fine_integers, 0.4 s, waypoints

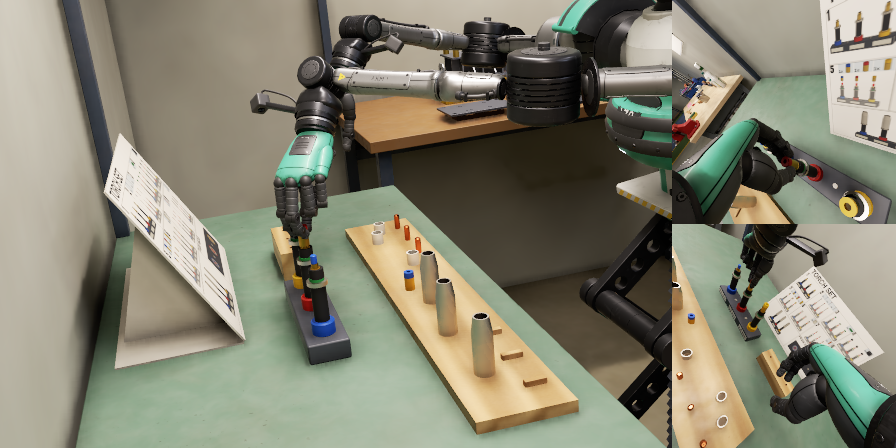R 531 -288 182, 0 0 -100, 85 52 0, 29, tips 15 25 124, 23 69 126, 6 69 125, -10 40 66, -21 39 59. L 648 2 143, 0 0 -100, -56 -83 0, 10, tips 15 -33 124, 24 -58 125, 7 -58 125, -10 -40 66, -21 -39 60. Base. Camera 774 1106 519, -15 -93 -32, -97 20 -12
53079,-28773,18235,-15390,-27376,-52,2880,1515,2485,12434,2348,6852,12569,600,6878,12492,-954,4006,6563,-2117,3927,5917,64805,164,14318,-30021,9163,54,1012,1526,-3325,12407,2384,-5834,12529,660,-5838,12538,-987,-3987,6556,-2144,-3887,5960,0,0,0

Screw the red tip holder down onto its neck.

53044,-28800,18244,-15393,-27376,-59,2897,1525,2462,12436,2326,6855,12567,599,6885,12489,-959,4027,6597,-2094,3923,5917,64778,97,14250,-29247,11381,80,0,1546,-4253,12198,2311,-5377,12359,645,-5289,12320,-982,-3982,6031,-1992,-3892,5435,-4,-1,-1
